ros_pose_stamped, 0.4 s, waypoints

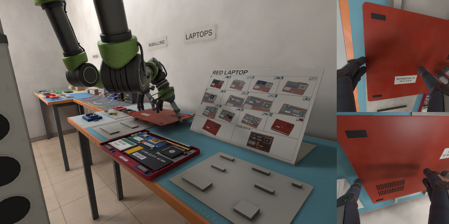R 495 73 861, 30 22 -93, -8 97 21, 126, tips 0 -76 145, 12 73 146, -12 73 146. L 500 272 860, 1 -20 -98, 1 -98 20, 111, tips 0 64 145, 12 -64 146, -12 -64 146. Base. Camera -71 -600 1089, 62 75 -24, 76 -65 -5
right_pose: {position: {x: 0.4950, y: 0.0733, z: 0.8611}, orientation: {x: -0.021, y: 0.981, z: 0.111, w: 0.156}}
right_gripper: {position: 0.1261}
right_thumb: {thumb_x: 0.0000, thumb_y: -0.0758, thumb_z: 0.1448}
right_index: {index_x: 0.0115, index_y: 0.0727, index_z: 0.1465}
right_middle: {middle_x: -0.0115, middle_y: 0.0727, middle_z: 0.1464}
left_pose: {position: {x: 0.4997, y: 0.2718, z: 0.8598}, orientation: {x: 0.995, y: 0.008, z: 0.005, w: 0.101}}
left_gripper: {position: 0.1107}
left_thumb: {thumb_x: 0.0000, thumb_y: 0.0638, thumb_z: 0.1454}
left_index: {index_x: 0.0115, index_y: -0.0640, index_z: 0.1460}
left_middle: {middle_x: -0.0115, middle_y: -0.0641, middle_z: 0.1460}
base: {forward: 0.0000, left: 0.0000, turn_left: 0.000}

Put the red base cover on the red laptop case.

right_pose: {position: {x: 0.4010, y: 0.0385, z: 0.8632}, orientation: {x: -0.024, y: 0.982, z: 0.110, w: 0.155}}
right_gripper: {position: 0.1174}
right_thumb: {thumb_x: 0.0000, thumb_y: -0.0628, thumb_z: 0.1498}
right_index: {index_x: 0.0115, index_y: 0.0728, index_z: 0.1466}
right_middle: {middle_x: -0.0115, middle_y: 0.0728, middle_z: 0.1465}
left_pose: {position: {x: 0.4041, y: 0.2313, z: 0.8609}, orientation: {x: 0.995, y: 0.005, z: -0.001, w: 0.104}}
left_gripper: {position: 0.0962}
left_thumb: {thumb_x: 0.0000, thumb_y: 0.0636, thumb_z: 0.1455}
left_index: {index_x: 0.0115, index_y: -0.0529, index_z: 0.1480}
left_middle: {middle_x: -0.0115, middle_y: -0.0540, middle_z: 0.1481}
base: {forward: -0.0005, left: 0.0000, turn_left: 0.000}
